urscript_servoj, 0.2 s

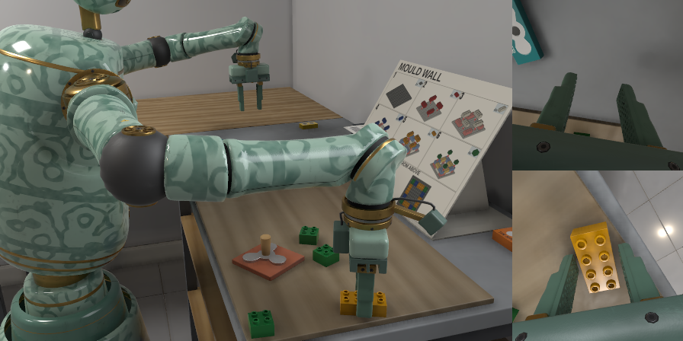R joints 114 92 -103 89 123 -104 58, 419 -601 29, -1 0 -100, -49 -87 0, 41. L joints 106 49 -80 91 134 -124 -12, 575 284 112, 0 -1 -100, 99 -14 1, 41. Torso joints 186. Base. Camera 63 -1149 459, 32 88 -34, 93 -35 -3
servoj([1.9961, 1.6111, -1.7903, 1.5505, 2.1389, -1.8196, 1.0194]) # right
rq_move(159) # right
servoj([1.8523, 0.8469, -1.3946, 1.5929, 2.3353, -2.1646, -0.2045]) # left
rq_move(159) # left
set_torso([0.186])
set_base([0.000, 0.000, 0.0000])

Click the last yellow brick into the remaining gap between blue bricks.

servoj([1.9954, 1.6101, -1.7898, 1.5499, 2.1393, -1.8202, 1.0145]) # right
rq_move(250) # right
